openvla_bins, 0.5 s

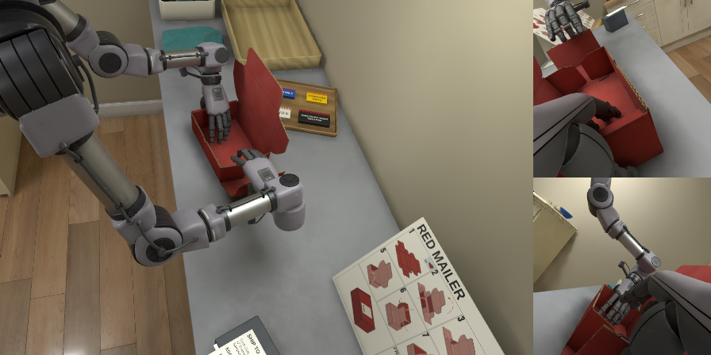R -64 -4 1101, -37 5 93, -31 -95 -7, 96, tips 15 -12 123, 26 103 125, 5 106 125, -16 106 122, -39 98 106. L -197 -174 1306, -30 60 74, -47 -77 43, 78, tips 14 -29 124, 27 -117 119, 5 -127 120, -17 -120 117, -39 -98 105. Base. Camera 986, 12 -58 -80

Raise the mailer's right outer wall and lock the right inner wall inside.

125 131 130 154 118 140 255 128 128 128 128 129 128 128 128 128 128 128 128 128 129 127 128 128 128 127 128 128 203 128 128 128 128 128 128 128 127 128 128 127 128 128 128 128 128 128 128
